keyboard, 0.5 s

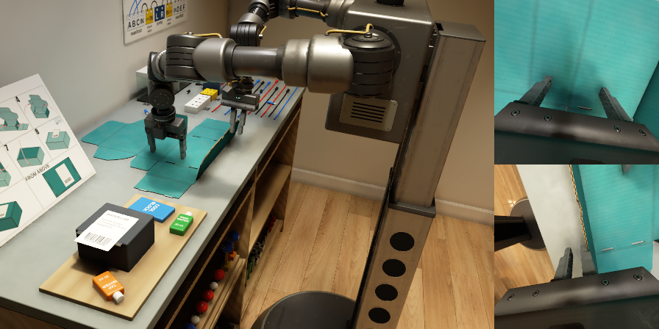R 15 589 1317, -6 99 -15, -95 -1 30, 16. L -190 647 1245, 6 98 20, 96 0 -29, 90. Base. Camera 663, 4 47 88, 100 -8 0

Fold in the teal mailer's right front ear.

R> d69 f16 w59 k1 z53
